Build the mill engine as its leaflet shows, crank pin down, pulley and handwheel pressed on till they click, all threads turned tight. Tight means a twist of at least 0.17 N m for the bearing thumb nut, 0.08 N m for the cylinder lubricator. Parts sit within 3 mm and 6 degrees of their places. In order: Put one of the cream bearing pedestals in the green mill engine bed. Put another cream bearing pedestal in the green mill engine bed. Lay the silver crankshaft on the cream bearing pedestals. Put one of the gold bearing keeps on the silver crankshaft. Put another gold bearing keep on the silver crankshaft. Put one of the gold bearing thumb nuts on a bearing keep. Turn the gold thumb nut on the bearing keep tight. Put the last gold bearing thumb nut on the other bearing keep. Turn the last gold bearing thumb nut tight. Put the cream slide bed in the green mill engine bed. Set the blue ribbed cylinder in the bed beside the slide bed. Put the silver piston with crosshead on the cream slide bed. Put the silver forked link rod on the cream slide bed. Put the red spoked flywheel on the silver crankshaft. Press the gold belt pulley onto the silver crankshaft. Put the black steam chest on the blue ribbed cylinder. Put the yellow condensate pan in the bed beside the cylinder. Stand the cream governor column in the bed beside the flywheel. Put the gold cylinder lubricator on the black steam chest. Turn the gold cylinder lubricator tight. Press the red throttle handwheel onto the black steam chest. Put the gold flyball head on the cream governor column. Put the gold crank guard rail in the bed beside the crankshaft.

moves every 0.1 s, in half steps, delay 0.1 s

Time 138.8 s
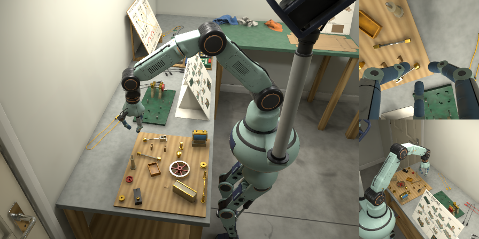C540 R458710482500600501445500584037t500474646i523513646m477513647e534606494

R487516381498470501500
R489520379500470500500
R487522381500472500500
R487526381498474501500
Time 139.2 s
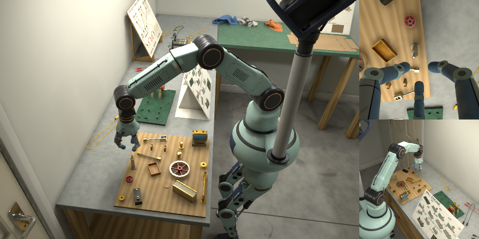C540 R456713456500600501427500569037t500474646i523513646m477513647e530614481

R488530383498478501500
R490534391498480501500
R492538399498482501500
R493538417499486502500
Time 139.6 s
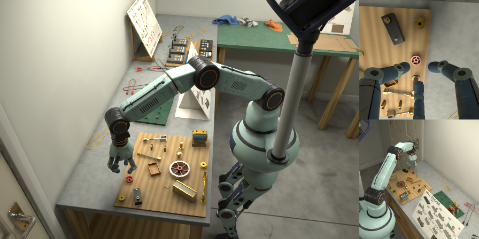C540 R453720430501600500416500555037t500474646i523513646m477513647e526628467

R493538434499488502500
R494532454498492501500
R496528470500496500500
R498516486
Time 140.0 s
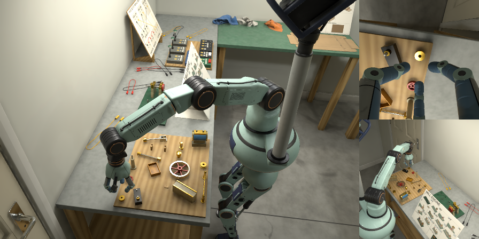C540 R452728415500600500412500547037t500474646i523513646m477513647e524643458

hold
R499498498
hold
hold
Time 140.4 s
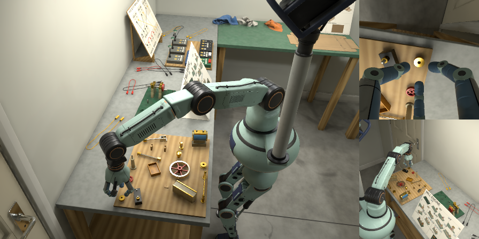C540 R452730413500600500411500546037t500474646i523513646m477513647e524646457

R500514500498498501500
R500526500498496501500
R500534500
R500536500
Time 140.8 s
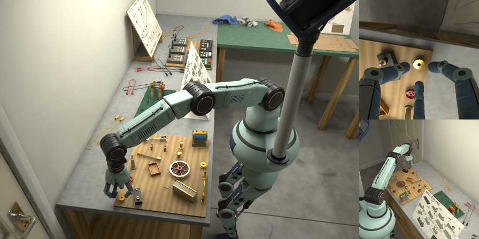C540 R452733413500600500411500545037t500474646i523513646m477513647e523648457

R500532500
R498522501
R500512500
R500504500
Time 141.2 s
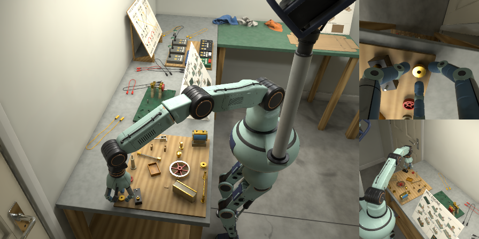C540 R452739413500600500411500545037t500474646i523513646m477513647e523651457

hold
hold
Rt500504500i496498500m505497500
hold
Rt500504500i496498500
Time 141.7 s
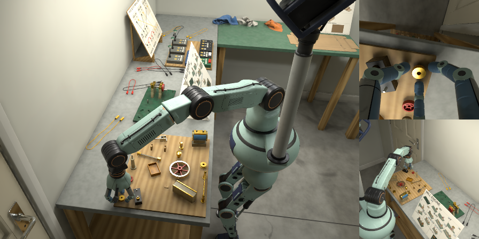C540 R452740413500600500411500545035t500475646i523513646m478513647e523651457

Rt500504500i496498500m505497500
Rt500504500i496498500m505497500
Rt500504500i496498500m505497500
Rt500505500i496498500m505497500
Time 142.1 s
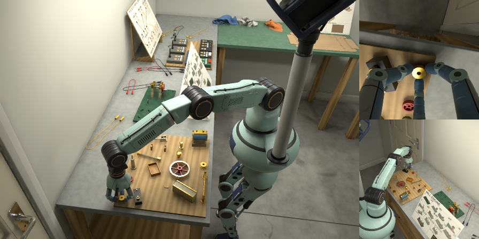C540 R452740413500600500411500545023t500480646i517510646m484509647e523651457

Rt500501500i499499500m502498499
Rt500504498i495497497m507496496
Rt500507496i491494495m511494494
Rt500509495i489494494m512493493
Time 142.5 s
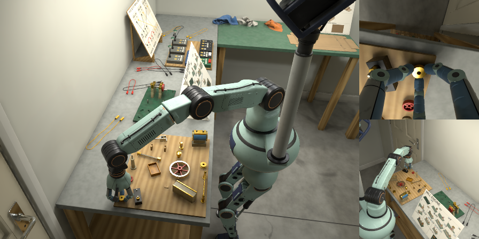C540 R452740413500600500411500545020t500481647i516509646m486508647e523651457

Rt500509496m511493494
Rt500507497i492495496m509494495
Rt500505498i494496497m507495496
hold
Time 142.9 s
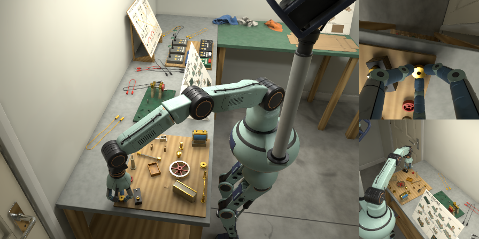C540 R452740413500600500411500545019t500482646i515509646m487508647e523651457

hold
R493486506
R486474516500496500500
R474470536500490500500
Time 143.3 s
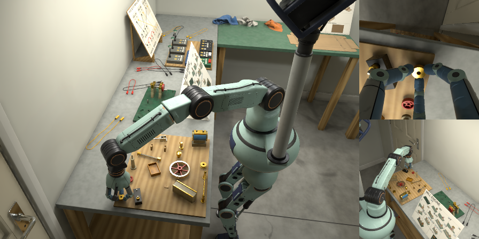C540 R451738414500600500410500544019t500481646i516509646m486508647e522650457

R466470559500486500500
R466470583500482500500
R473466602500476500500
R484466612502470499500
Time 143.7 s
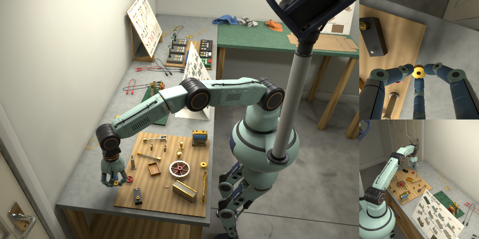C540 R444731428500600499406500533019t500481646i516509646m486508647e520647464

R494468619502466499500
R503472621502464499500t500508497i492495496m508493496
R509472620500462500500i491495496m509493495
R515474618500460500500t500509496i490494495
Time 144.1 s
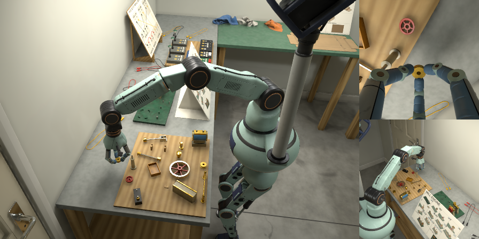C540 R443725454500600499400500507019t500481646i516509646m486508647e520632478

R517476620502460499500m510493494
R520476621502458499500i491494495
R524478622502454499500
R525480619502454499500
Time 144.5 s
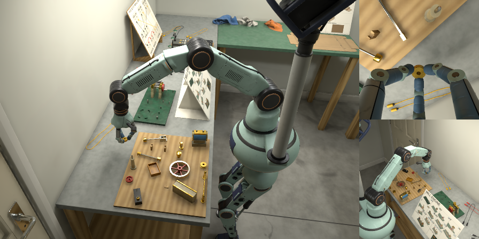C540 R447719481499600499403499476019t500481646i515509646m486508646e524619491

R527480619502454499500
R529482618502452499500
R531482618502452499500
R533484616502454499500
